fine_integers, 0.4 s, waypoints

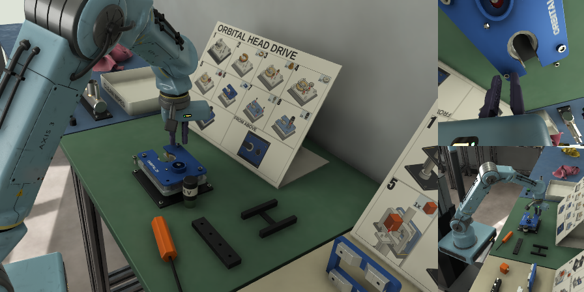R 464 296 76, 1 0 -100, -99 16 -1, 16. Base. Camera 221 -458 542, 36 77 -52, 92 -40 5
46380,29597,7573,-20330,23883,-123,1649,0,0,0

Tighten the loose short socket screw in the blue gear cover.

46487,28950,7581,-28579,13000,-139,1648,-4,-4,-2
